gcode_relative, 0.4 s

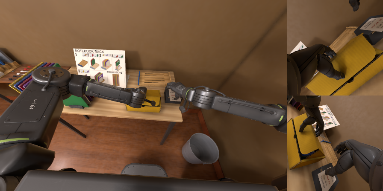R 506 -138 189, 41 7 -91, 72 59 37, 64, tips 13 1 104, 18 77 105, 4 77 105, -10 78 102, -23 79 90. L 522 20 126, 23 -3 -97, -97 11 -23, 61, tips 12 -3 105, 18 -77 106, 4 -77 105, -10 -75 102, -23 -76 91. Base. Head 3 50. Camera 130 3 607, 64 3 -76, 5 -100 0

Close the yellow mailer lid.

T1 G91 G1 X-10.4 Y-23.1 Z-3.6 A5.6 B1.6 C-6.1 S63.4
T2 G91 G1 X0.9 Y0.2 Z-8.1 A-0.8 B-6.9 C0.1 S42.9
T2 M100 (thumb) 0.6 -2.5 -0.6
T2 M100 (index) 0.0 1.6 -0.1
T2 M100 (middle) 0.0 1.9 -0.8
T2 M100 (ring) 0.1 2.5 0.0
T2 M100 (little) 0.1 2.1 0.8
